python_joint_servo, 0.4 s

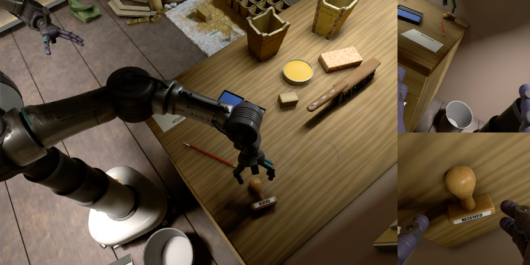R joints 78 17 -85 60 83 -66 -25, 279 -544 70, -18 -34 -92, 68 -72 13, 56, tips 0 -34 96, 8 33 97, -8 33 97. L joints 112 40 21 96 33 -67 -34, 301 105 155, -19 -96 -19, -94 12 33, 83, tips 0 50 96, 8 -49 97, -8 -49 97. Torso joints 397. Camera 105 -571 628, 32 33 -89, 57 -82 -10
right.servo_j([1.359, 0.290, -1.481, 1.040, 1.451, -1.149, -0.438])
right.gripper.move(0.056)
right.move_thumb(0.000, -0.034, 0.096)
right.move_index(0.008, 0.033, 0.097)
right.move_middle(-0.008, 0.033, 0.097)
left.servo_j([1.962, 0.694, 0.369, 1.677, 0.580, -1.172, -0.588])
left.gripper.move(0.083)
left.move_thumb(0.000, 0.050, 0.096)
left.move_index(0.008, -0.049, 0.097)
left.move_middle(-0.008, -0.049, 0.097)
torso.move(0.397)

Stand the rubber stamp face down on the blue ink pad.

right.servo_j([1.300, 0.289, -1.526, 0.893, 1.339, -1.181, -0.411])
right.gripper.move(0.057)
right.move_index(0.008, 0.034, 0.097)
right.move_middle(-0.008, 0.034, 0.097)
